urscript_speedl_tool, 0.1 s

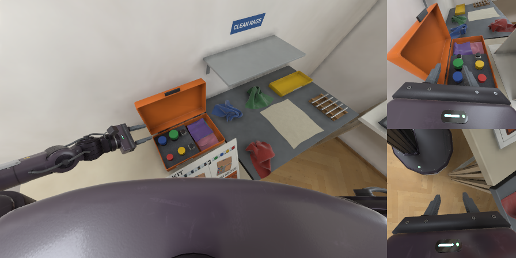R 337 737 -16, -15 97 20, 2 -20 98, 55. L -216 521 280, 67 48 56, 50 27 -82, 52. Base. Head 0 60. Camera 728, 0 87 50, 100 0 0

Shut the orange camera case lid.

speedl(in_tool([0.000, 0.000, 0.000, 0.00, 0.00, 0.00]), a=5) # right
rq_move(128) # right
speedl(in_tool([-0.018, -0.075, -0.059, 0.14, 0.35, -0.41]), a=5) # left
rq_move(117) # left
set_base([0.000, 0.000, 0.00])
set_head([0.00, 0.00])
